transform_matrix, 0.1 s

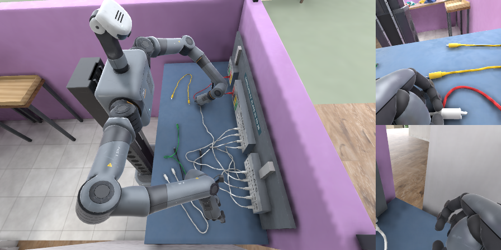R 444 -483 142, 40 11 -91, 9 -99 -8, 6, tips 17 31 108, 25 62 109, 6 44 75, -13 40 66. L 393 251 2, -6 41 -91, 95 30 7, 0, tips 17 -33 107, 24 -50 109, 6 -44 69, -13 -40 61. Base. Camera 334 -569 984, -3 53 -85, 100 -1 -4
right matrix: 0.911 0.090 0.402 0.444 0.051 -0.993 0.106 -0.483 0.409 -0.076 -0.910 0.142; gripper: 0.006; thumb: 0.017 0.031 0.108; index: 0.025 0.062 0.109; middle: 0.006 0.044 0.075; ring: -0.013 0.040 0.066
left matrix: -0.302 0.951 -0.057 0.393 0.862 0.299 0.410 0.251 0.407 0.075 -0.910 0.002; gripper: 0.000; thumb: 0.017 -0.033 0.107; index: 0.024 -0.050 0.109; middle: 0.006 -0.044 0.069; ring: -0.013 -0.040 0.061
base: 0.000 0.000 0.000

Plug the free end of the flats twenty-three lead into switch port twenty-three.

right matrix: 0.911 0.090 0.401 0.444 0.052 -0.993 0.105 -0.482 0.408 -0.075 -0.910 0.142; thumb: 0.017 0.030 0.108; index: 0.025 0.063 0.109; middle: 0.006 0.044 0.074
left matrix: -0.298 0.953 -0.061 0.391 0.863 0.296 0.410 0.251 0.409 0.069 -0.910 0.002; thumb: 0.020 -0.048 0.100; index: 0.023 -0.037 0.099; middle: 0.006 -0.044 0.067; ring: -0.013 -0.040 0.059
